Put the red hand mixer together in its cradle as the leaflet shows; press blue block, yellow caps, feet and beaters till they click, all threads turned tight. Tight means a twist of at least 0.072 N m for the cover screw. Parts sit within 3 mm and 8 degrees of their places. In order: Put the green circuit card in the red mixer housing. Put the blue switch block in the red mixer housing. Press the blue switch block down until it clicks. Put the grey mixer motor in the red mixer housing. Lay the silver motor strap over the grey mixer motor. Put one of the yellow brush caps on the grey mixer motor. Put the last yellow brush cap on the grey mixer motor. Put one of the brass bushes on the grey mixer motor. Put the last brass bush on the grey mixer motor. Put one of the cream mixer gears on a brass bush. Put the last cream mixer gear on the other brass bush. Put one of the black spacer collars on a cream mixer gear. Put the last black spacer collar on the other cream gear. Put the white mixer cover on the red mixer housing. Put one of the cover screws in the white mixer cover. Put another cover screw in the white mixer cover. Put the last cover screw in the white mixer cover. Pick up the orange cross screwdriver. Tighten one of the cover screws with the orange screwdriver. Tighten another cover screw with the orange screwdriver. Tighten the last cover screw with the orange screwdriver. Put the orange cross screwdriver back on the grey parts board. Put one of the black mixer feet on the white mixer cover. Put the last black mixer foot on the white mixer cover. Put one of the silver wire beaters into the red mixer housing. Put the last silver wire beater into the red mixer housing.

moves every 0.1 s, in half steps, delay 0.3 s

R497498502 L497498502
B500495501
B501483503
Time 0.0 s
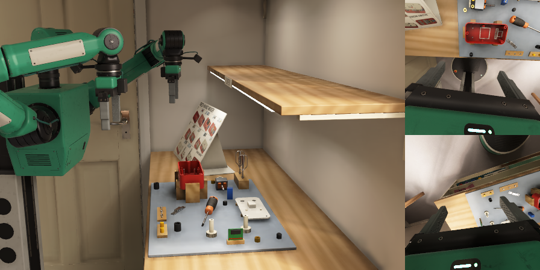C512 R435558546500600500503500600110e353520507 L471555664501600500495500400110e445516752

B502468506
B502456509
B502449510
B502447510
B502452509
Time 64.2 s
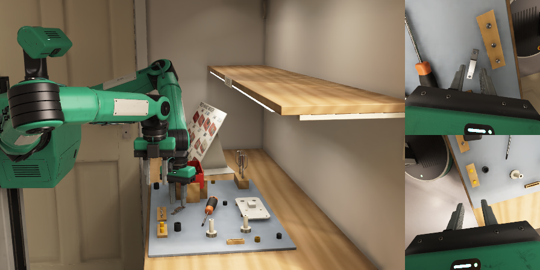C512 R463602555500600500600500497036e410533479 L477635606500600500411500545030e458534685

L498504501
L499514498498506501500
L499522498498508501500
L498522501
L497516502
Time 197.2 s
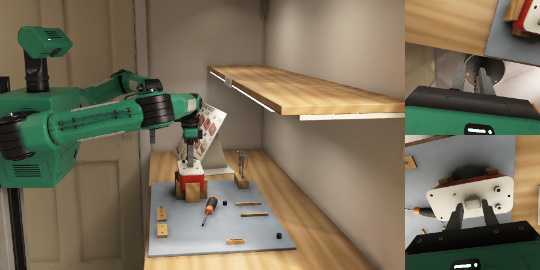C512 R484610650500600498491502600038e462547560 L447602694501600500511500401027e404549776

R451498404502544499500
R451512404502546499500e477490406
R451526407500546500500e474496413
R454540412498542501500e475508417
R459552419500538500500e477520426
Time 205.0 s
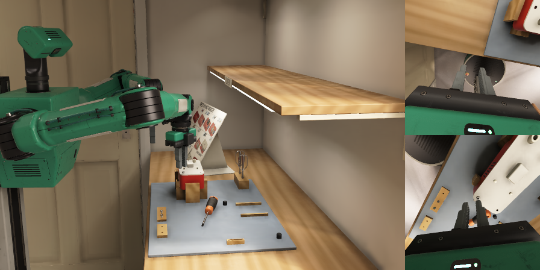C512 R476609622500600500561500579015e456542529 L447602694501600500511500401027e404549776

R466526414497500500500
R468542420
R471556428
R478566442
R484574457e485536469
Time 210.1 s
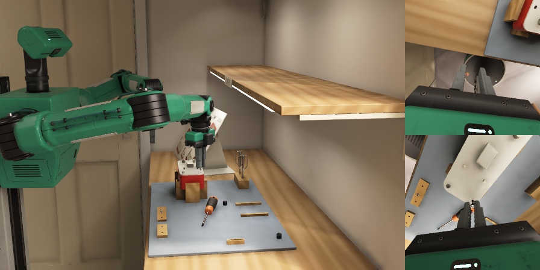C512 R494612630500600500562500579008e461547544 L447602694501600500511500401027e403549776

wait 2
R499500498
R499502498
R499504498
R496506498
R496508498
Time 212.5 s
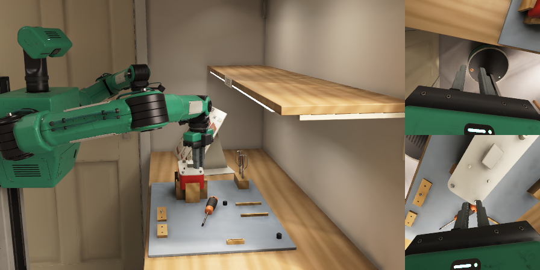C512 R491610627500600500562500579016e459545538 L432587709501600499511499401027e382555784

R429518428
R431530431
R439546435498500501500
R447558442
R456568455e485530462
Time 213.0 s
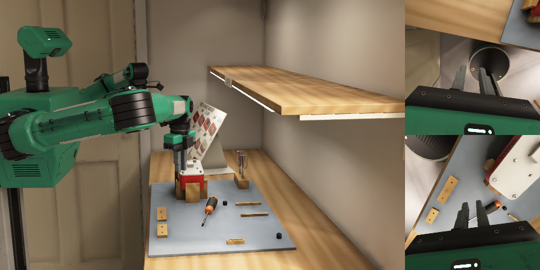C512 R474611609500600501562499579016e451544517 L431587710501600500511500401027e381556784

R467576467e491530474
R482570481e500534490
R491556491
R498530497
hold
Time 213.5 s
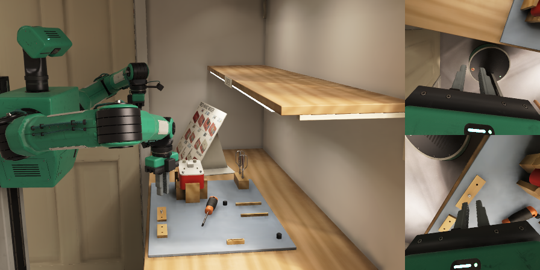C512 R462631597499600500562500579016e447552508 L431587710500600500511500401027e381556784

hold
hold
hold
R499518498
R499534498
R497524500
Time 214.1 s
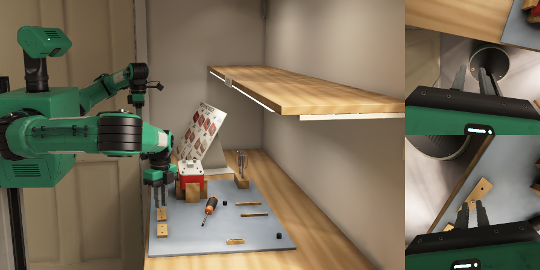C512 R462634596499600500562500579016e448555508 L432587710501600500511500401027e381555784

R499506498499502498500
hold
hold
hold
R499498498502500499484
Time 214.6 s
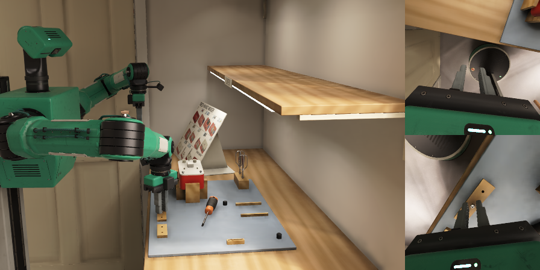C512 R462639596500600500562501578016e449557509 L432587710500600500511500401027e381555784

hold
hold
hold
hold
hold
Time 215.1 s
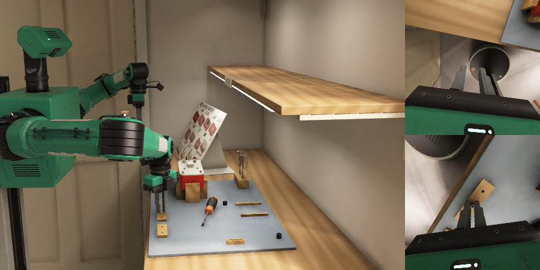C512 R462639596500600500562500578008e448557508 L432587710500600500511500401027e381555784

R497488500
R497472500
R500442507
R503420518
R507412537e509450530
R513416557e520452552
R519426575500498503500e528460571
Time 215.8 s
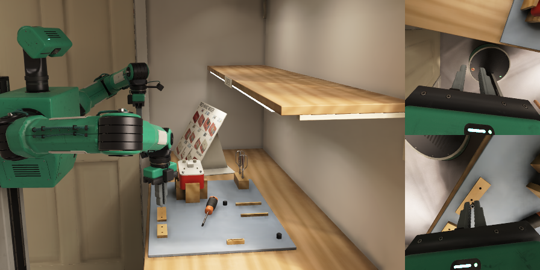C512 R462626599501600500562500578008e448552509 L432587710500600500511500401027e381555784

R520440584
R522452590
R523460594
R522468597
R524476599 L498498497
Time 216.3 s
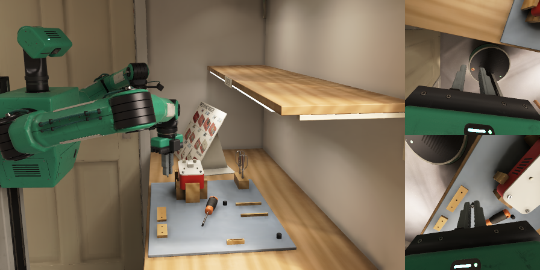C512 R468610619499600499562501579008e455542528 L432587710500600500511500401027e381555784

R525484600
R525490600e512498602
R525494597502500499500
R526500599
R523510591
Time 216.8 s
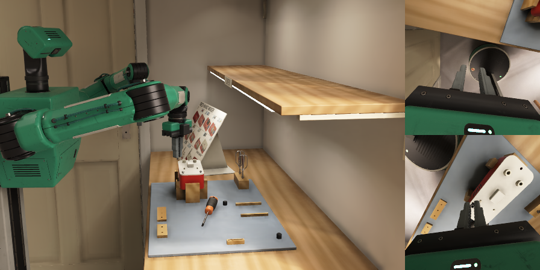C512 R475605646499600499562501579008e460540555 L432587710500600500511500401027e382555784

R520516579502500499500
R514524554
R508530531
R503520510
hold
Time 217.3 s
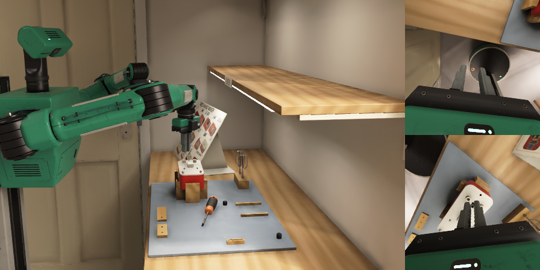C512 R481608669499600499562501579008e460545579 L432587710500600500511500401027e382555784

hold
hold
R504502499
R510508500
R506510498
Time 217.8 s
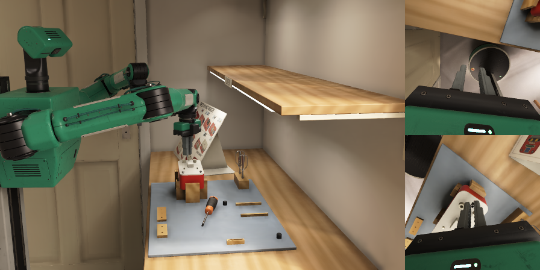C512 R482610671500600500562500579008e460547580 L432587710501600500511500401027e382555784

R500506497
hold
hold
hold
hold
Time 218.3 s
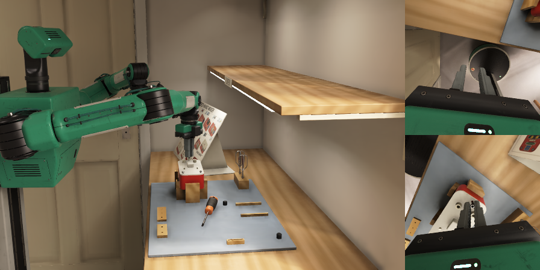C512 R483613671500600500562500579008e460548581 L432587710500600500511500401027e382555784

R497500500
hold
R496504498
R498506497
R498508497
R498510497
R496510498
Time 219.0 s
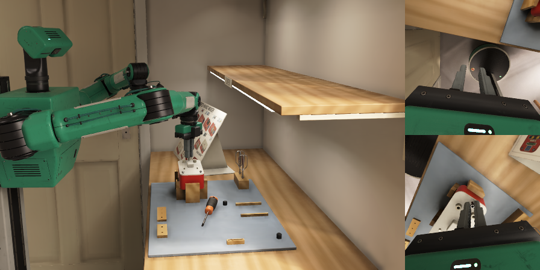C512 R483614671500600500562500579008e460549581 L432587710500600500511500401027e382555784

R497508500
hold
hold
R498500497500500500510
R498500497500500500507
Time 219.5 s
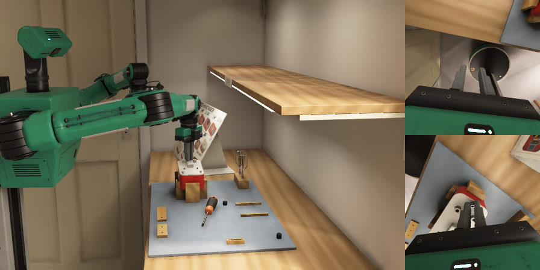C512 R483616671500600500562500579008e461550581 L432587710500600500511500401027e382555784

R499496498
R499486498
R498476494502502499500
R502470482502508499500
R506470464500514500535
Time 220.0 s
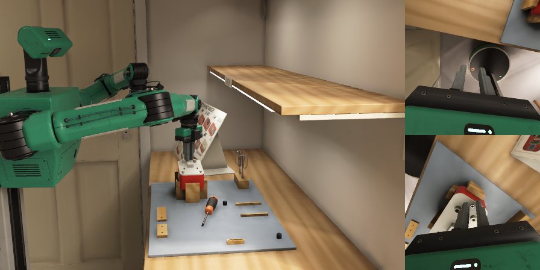C512 R483615671500600499562501579015e461550581 L432587710500600500511500401027e382555784

R513472439500524500500
R519478420500534500500
R521486406500540500500e501480423
R522492401498542501500
R522496401498544501500
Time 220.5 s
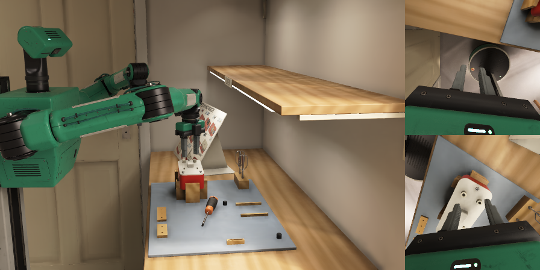C512 R486609659500600500575500566050e461545569 L432587710500600500511500401027e382555784

R524502399500544500500
R524508399500542500500
R522512401498542501500
R522516403498542501500e485502427
R522522403500542500500e484502433
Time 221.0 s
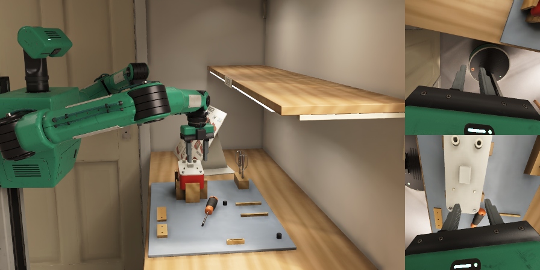C512 R494609630500600500596500527050e460542546 L432587710501600500511500401027e382555784

R521532406500540500500
R521540412500538500500
R517550424498532501500
R513558442498524501500
R507558465499514498500
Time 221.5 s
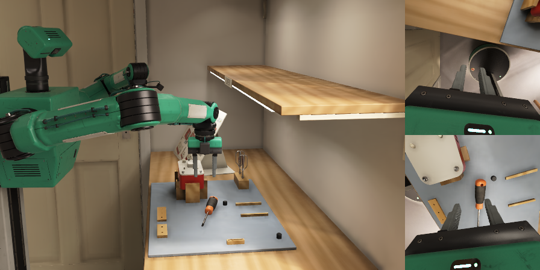C512 R499616608500600500600500493050e455544527 L432587710501600500511500401027e381555784

R502550482499506498500
R499528491500502500500
R498508497
hold
hold
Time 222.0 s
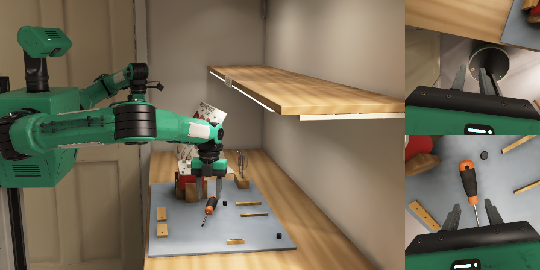C512 R501630599500600500598500481050e455551522 L432587710500600500511500401027e381555784

R498520497
R498540497
R498548497
R498542497e506518508
R498526497
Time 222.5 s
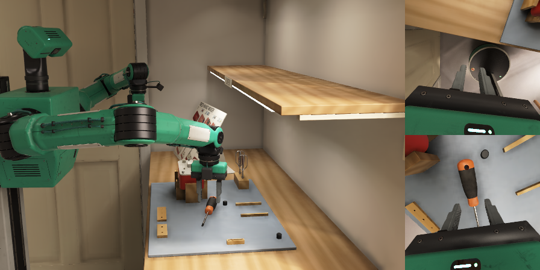C512 R501634599500600500598500481050e455553522 L432587710501600500511500401027e381555784

R499506498
hold
R497498500500500500460
R499498498500500500460
R499498498500500500460
R499498498500500500473
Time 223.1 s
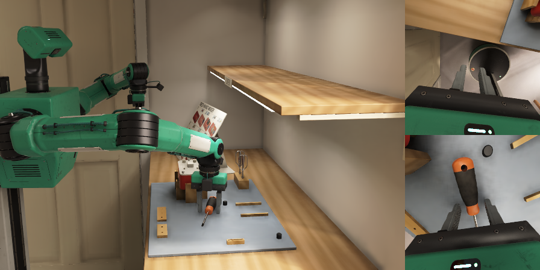C512 R501640599500600500598500481044e456556523 L432587710501600500511500401027e381556784

hold
hold
R496486498 L514486478500486507524
R497470500502500499500 L533474457499470516500e573452478
R498440501503500498500 L549470438495460521500e589440463
R493414505504500499500 L558472427490452524500e590446458
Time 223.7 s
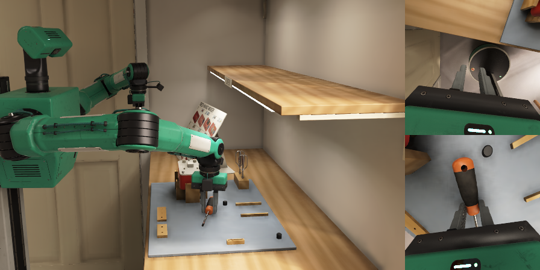C512 R501640599499600500598501481026e456555523 L432586709500600500512500401027e385554783

R486396518510502497500 L559476421489448525500e586456456
R476396532518502497500 L559478421487448524500e578466454
R466402546525502494500 L559478421483448522500e567476457
R460412558533502494500 L562478421482448520500e558484461
R455422571539502492500 L565480422480448517500e550488464
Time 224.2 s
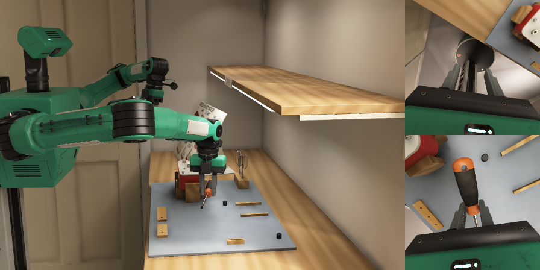C512 R499620602502600506598500480026e452545519 L447580691480597488552500414051e408540772

R453436578543502491500 L566482421477450516500e546494467
R449448583547504491500 L565480422475450513500
R447458584547504491500 L564482425475450510500
R446468583546504489500 L557482435479458508500
R448476582546504489500 L544486449483466504500
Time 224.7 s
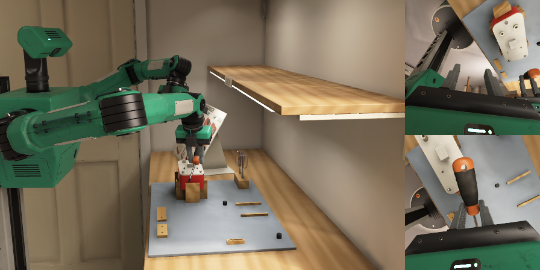C512 R488600620509592538598500478026e448543512 L465574670475588460585500448051e421537763

R453484573542504490500 L524492471488480501500
R463492556533502491500e507520507 L506496491
R477498533519500496500
R491498511 L498498501
R497498500502500499500
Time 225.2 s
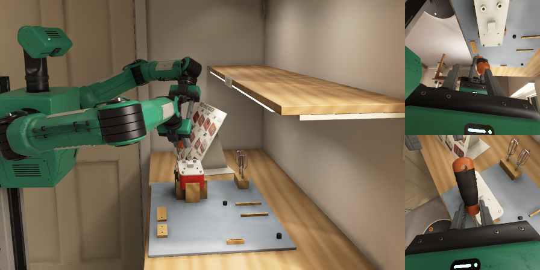C512 R475593641518569570597500475026e449549511 L477571657485580442597500475051e425538760

hold
hold
hold
hold
hold
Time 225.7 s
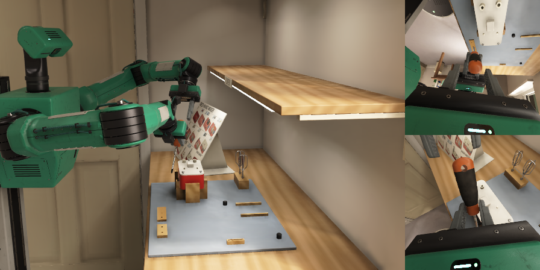C512 R473593644519564574597501475026e449550512 L477571658485579441597499475051e425538760

L496498498
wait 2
R497498500 L497498500
hold
L497508490e507496493
L499526474e517498486
L498542462502498499500
L494548457
L491548460
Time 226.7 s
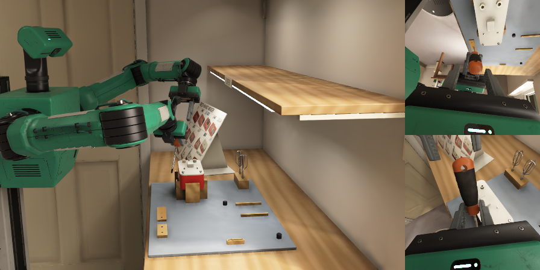C512 R473593644519565574597501475026e449550512 L477574655485579441597499475051e426538759

L491542467
L491530477
hold
L498500497
hold
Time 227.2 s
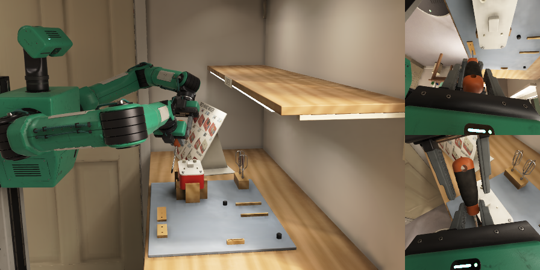C512 R473593644519564574597501475026e449549512 L476586646486580442597499476051e431540755

L497498500500500500460
L497498500500500500460
L497498500500500500460
L497498500500500500490
L497498500500500500490
L497498500500500500490
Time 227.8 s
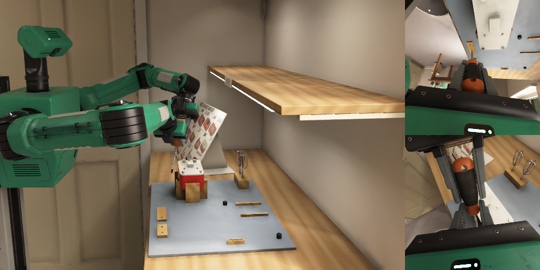C512 R473593644519565574597501475026e449549512 L476586646486580441597499476033e431540755

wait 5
R497498500500500500520
hold
hold
hold
R494486485
R488464459
R477454437
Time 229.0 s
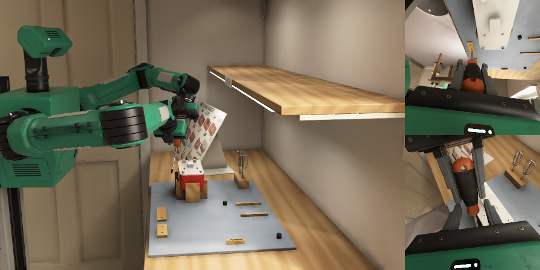C512 R473593644519565574597501475046e449549512 L475586646486580442597499476033e431540755

R467462426
R458474420e441500427 L501492494503486500500
R448484414e429504421 L509484491509462499500e487454492
R439492408 L511478487513442498500e481432487
R435496406 L511478487514434500500e482426478
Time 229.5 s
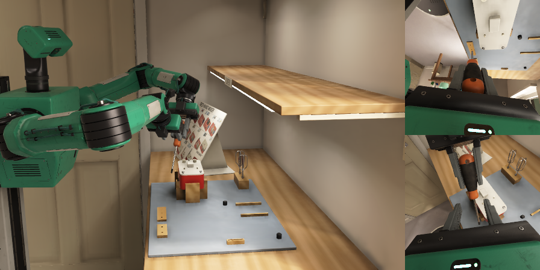C512 R467585628519564574597501474046e438548496 L476586645488580442598500479033e431540755

R441500414 L510484490516432501500e484418464
R452502429 L511486492515430504500
R466502453 L511488492515426507500
R485500479 L510488493516424508500
R496500498497500500500 L508488494514424510500e489410412
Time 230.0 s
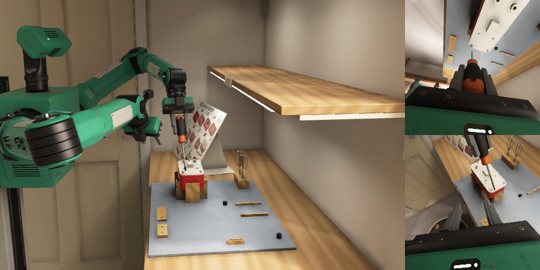C512 R452583605519564574597501474046e414553476 L479581642519587455592500538033e425518748

L507488495511422512500e489418405
L505490494510418515500e492432403
R497498500 L504488492509416516500e496446402
L501488492504416517500e509472420
L499488488503414518500e520490434
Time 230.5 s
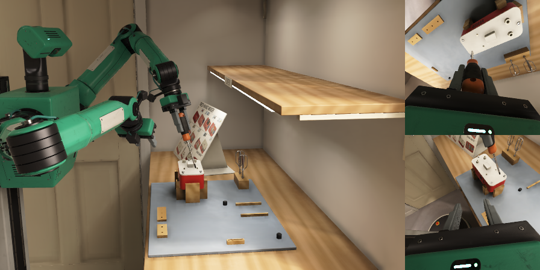C512 R450584603519565574597500475046e411554474 L482579640531594485544500590033e422496725

L499490488498412518500e518492436
L500490486496410518500
L498490484493410517500e524508461
L497492482490408517500e525514473
L500498483486410515500e525520487
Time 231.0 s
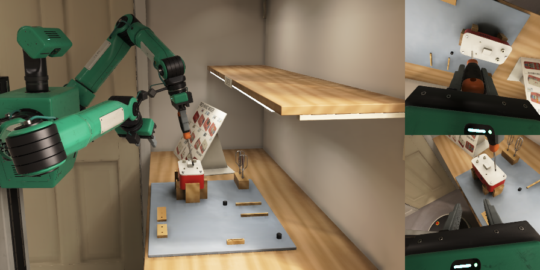C512 R451584602519565574597501475046e411554474 L483576636516598506464500593033e425490706

L500502483485418510500e524520495
L500504486490442507500e515514497
L498502494494474502500
hold
L497498502500498500500
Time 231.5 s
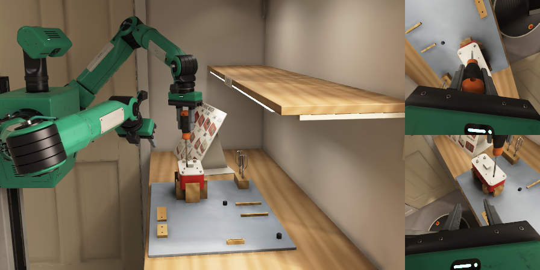C512 R451584603519565574597501475046e411554474 L483576631500600501410500544033e430494702

hold
hold
hold
hold
R497498507 L496498505
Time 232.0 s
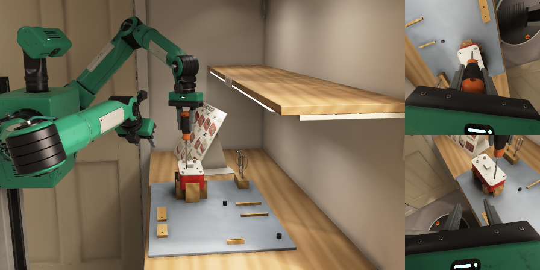C512 R451584602519565574597501474046e411554474 L483576631500600500409500541033e430494702

L497498507
hold
hold
hold
L496498501
L493500500
